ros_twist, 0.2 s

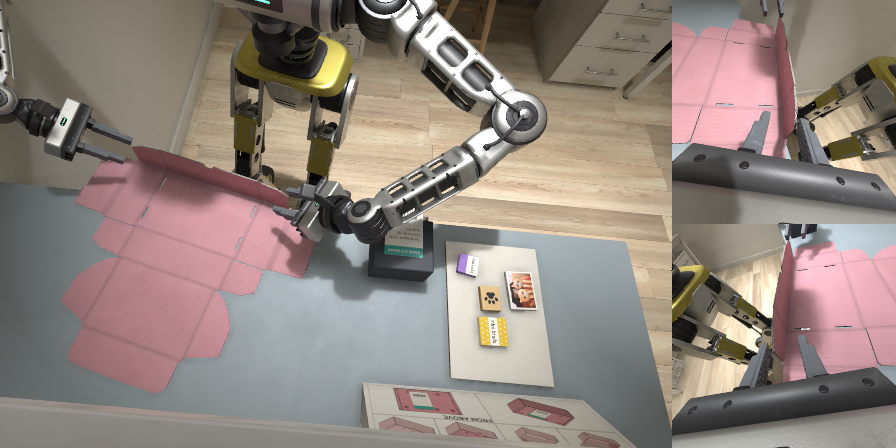R 344 -235 890, -18 82 -55, 98 21 -1, 39. L 347 137 891, -19 -82 -54, -98 22 0, 38. Base. Camera 657 304 1586, -39 -7 -92, -30 95 5

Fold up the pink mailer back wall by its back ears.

right_twist: {linear: {x: 0.100, y: -0.071, z: 0.061}, angular: {x: -1.10, y: -0.09, z: -0.41}}
right_gripper: {position: 0.054}
left_twist: {linear: {x: 0.103, y: 0.072, z: 0.055}, angular: {x: 1.14, y: -0.12, z: 0.40}}
left_gripper: {position: 0.054}
cmd_vel: {linear: {x: 0.000, y: 0.000}, angular: {z: 0.00}}
